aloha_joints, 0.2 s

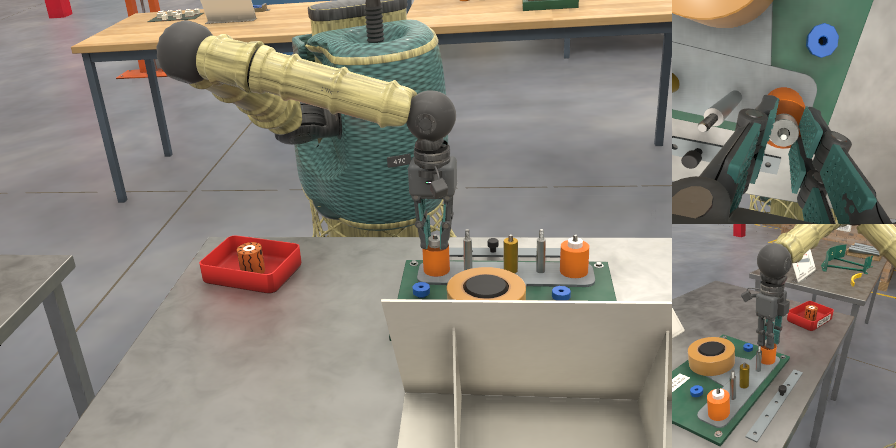R joints 129 30 58 104 -59 -75 86, 702 -71 83, 0 -1 -100, -44 -90 1, 22. Torso joints 461. Camera 1928 -448 754, -89 14 -44, 20 97 -10
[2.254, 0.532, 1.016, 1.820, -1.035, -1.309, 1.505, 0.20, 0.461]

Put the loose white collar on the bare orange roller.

[2.250, 0.531, 1.012, 1.824, -1.039, -1.300, 1.508, 0.12, 0.461]
